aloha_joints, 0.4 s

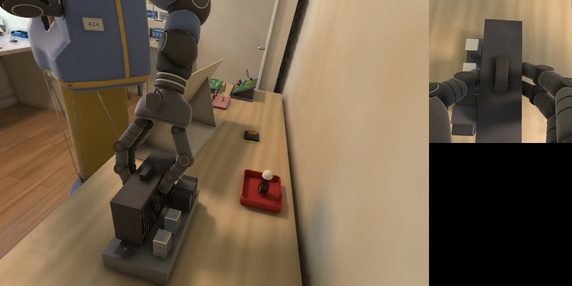R joints 123 14 -134 103 -74 0 -46, 840 -190 939, 33 -44 -84, -81 -59 -1, 48, tips 0 -35 176, 15 35 178, -15 36 178. Torso joints 598. Camera 1163 -349 1251, -60 61 -52, 65 75 12
[2.144, 0.242, -2.333, 1.804, -1.288, 0.000, -0.795, 0.32, 0.000, -0.035, 0.176, 0.015, 0.035, 0.178, -0.015, 0.036, 0.178, 0.598]

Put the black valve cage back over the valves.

[2.130, 0.241, -2.336, 1.801, -1.283, -0.012, -0.791, 0.22, 0.000, -0.016, 0.171, 0.015, 0.019, 0.174, -0.015, 0.021, 0.175, 0.598]
